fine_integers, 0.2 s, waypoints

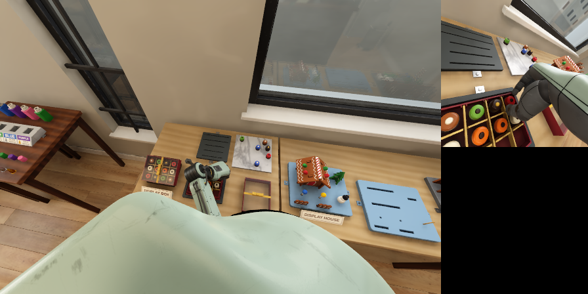R 353 328 50, 0 0 -100, 98 -19 0, 17, tips 19 31 148, 20 81 150, 8 53 87, -13 49 78. Base. Head 44 56. Camera 81 49 915, 40 39 -83, 69 -72 0
35350,32801,5043,-24208,-20008,-60,1663,1918,3093,14849,2021,8065,15027,834,5266,8740,-1337,4866,7760,0,0,0,7671,9789

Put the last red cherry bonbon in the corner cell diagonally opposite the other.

35351,32809,5134,-24208,-20007,-64,1771,1929,3076,14848,2005,8238,15030,834,5266,8940,-1337,4866,7960,1,-1,2,7643,9790
